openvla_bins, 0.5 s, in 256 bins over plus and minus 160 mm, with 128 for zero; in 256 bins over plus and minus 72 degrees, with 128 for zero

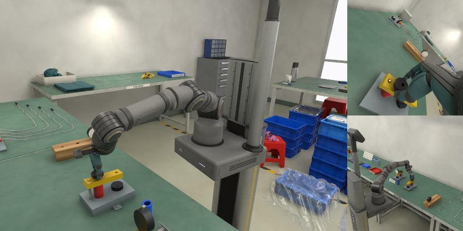R -237 177 748, -4 95 32, -51 -29 81, 20, tips 13 17 104, 12 61 105, 6 38 53. Base. Camera 1324, 3 -95 -32

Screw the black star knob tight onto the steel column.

128 128 128 128 100 119 79 128 115 130 127 141 130 128 127 128 128 128 128
